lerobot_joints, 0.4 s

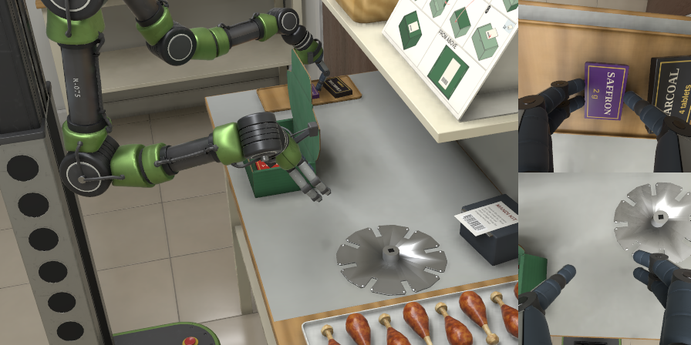R joints 18 -14 122 53 -92 67, 471 -219 142, 56 9 -83, 5 -100 -7, 70, tips 0 -44 145, 12 42 147, -12 43 146. L joints 24 20 70 15 -52 150, 614 441 26, -1 8 -100, 100 0 -1, 46, tips 0 32 145, 12 -32 147, -12 -31 147. Torso joints 747. Base. Camera 183 -1478 996, 11 84 -54, 98 -18 -7
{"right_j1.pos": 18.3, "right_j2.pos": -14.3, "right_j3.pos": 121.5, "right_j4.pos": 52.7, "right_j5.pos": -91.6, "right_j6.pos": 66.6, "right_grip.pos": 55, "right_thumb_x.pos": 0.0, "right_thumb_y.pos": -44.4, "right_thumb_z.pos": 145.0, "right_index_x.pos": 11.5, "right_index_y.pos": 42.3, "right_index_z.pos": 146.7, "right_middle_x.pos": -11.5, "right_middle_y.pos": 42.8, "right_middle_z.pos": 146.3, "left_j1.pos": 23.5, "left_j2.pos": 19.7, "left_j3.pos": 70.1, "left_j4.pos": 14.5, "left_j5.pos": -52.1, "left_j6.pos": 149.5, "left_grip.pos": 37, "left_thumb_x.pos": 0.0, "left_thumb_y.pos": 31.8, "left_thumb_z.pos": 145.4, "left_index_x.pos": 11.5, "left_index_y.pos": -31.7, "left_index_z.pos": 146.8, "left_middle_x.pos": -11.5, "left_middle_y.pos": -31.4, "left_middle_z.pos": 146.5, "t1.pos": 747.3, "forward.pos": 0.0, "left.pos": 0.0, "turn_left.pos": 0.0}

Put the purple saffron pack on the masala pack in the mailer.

{"right_j1.pos": 18.2, "right_j2.pos": -14.1, "right_j3.pos": 121.4, "right_j4.pos": 52.6, "right_j5.pos": -91.6, "right_j6.pos": 66.7, "right_grip.pos": 56, "right_thumb_x.pos": 0.0, "right_thumb_y.pos": -44.3, "right_thumb_z.pos": 145.1, "right_index_x.pos": 11.5, "right_index_y.pos": 42.3, "right_index_z.pos": 146.5, "right_middle_x.pos": -11.5, "right_middle_y.pos": 43.1, "right_middle_z.pos": 146.3, "left_j1.pos": 23.6, "left_j2.pos": 20.0, "left_j3.pos": 68.1, "left_j4.pos": 14.9, "left_j5.pos": -50.4, "left_j6.pos": 148.9, "left_grip.pos": 24, "left_thumb_x.pos": 0.0, "left_thumb_y.pos": 23.7, "left_thumb_z.pos": 144.1, "left_index_x.pos": 11.5, "left_index_y.pos": -24.7, "left_index_z.pos": 145.4, "left_middle_x.pos": -11.5, "left_middle_y.pos": -24.9, "left_middle_z.pos": 145.8, "t1.pos": 747.2, "forward.pos": 0.2, "left.pos": 0.0, "turn_left.pos": 0.0}
